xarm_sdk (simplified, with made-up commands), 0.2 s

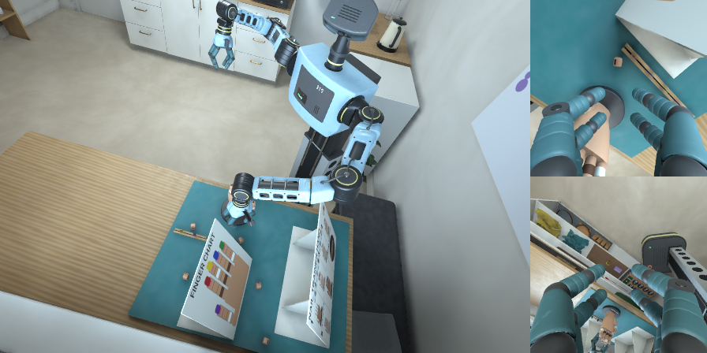R 283 -442 347, 17 13 -98, -98 15 -15, 31, tips 19 -24 131, 19 24 131, -19 23 131, -19 -24 131. L 539 209 145, -1 -2 -100, 100 -5 -1, 32, tips 18 24 131, 19 -24 131, -19 -24 131, -19 24 131. Base. Camera 831 595 1051, -43 -44 -79, -83 54 15
right.set_servo_cartesian([282.9, -441.7, 347.5, -171.0, 8.6, -97.4])
right.set_gripper_position(237)
right.move_thumb(18.6, -23.8, 130.7)
right.move_index(18.6, 23.6, 130.9)
right.move_middle(-18.6, 23.5, 130.8)
right.move_ring(-18.6, -23.5, 131.0)
left.set_servo_cartesian([539.1, 208.5, 145.0, -179.5, 1.4, 87.4])
left.set_gripper_position(241)
left.move_thumb(18.5, 23.9, 130.9)
left.move_index(18.6, -24.0, 131.1)
left.move_middle(-18.6, -24.1, 131.3)
left.move_ring(-18.6, 23.6, 130.7)
base.move(0.0, 0.0, 0.0)

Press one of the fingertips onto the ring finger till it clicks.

right.set_servo_cartesian([283.1, -442.0, 347.3, -171.0, 8.6, -97.3])
right.set_gripper_position(241)
right.move_thumb(18.6, -24.5, 130.7)
right.move_index(18.6, 23.8, 130.9)
right.move_middle(-18.6, 23.8, 130.9)
right.move_ring(-18.6, -23.6, 130.9)
left.set_servo_cartesian([533.4, 227.9, 95.9, -180.0, 0.1, 79.3])
left.set_gripper_position(244)
left.move_thumb(18.4, 24.8, 130.9)
left.move_index(18.6, -24.0, 131.0)
left.move_middle(-18.6, -23.4, 130.6)
left.move_ring(-18.6, 23.9, 130.8)
